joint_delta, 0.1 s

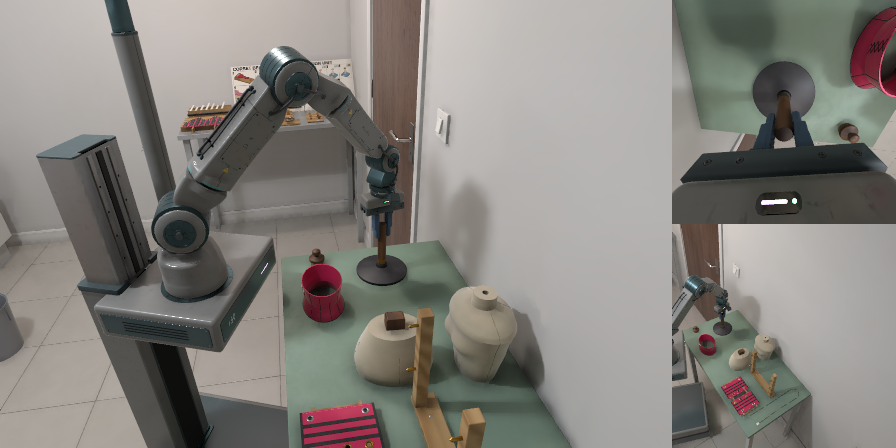R joints -25 38 20 104 -18 41 -69, 451 326 934, 0 0 -100, -83 -55 0, 23. Torso joints 568. Base. Camera 594 -722 1569, -22 84 -50, 97 23 -5

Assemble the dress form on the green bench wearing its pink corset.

R434488412502580486724477 B500500500
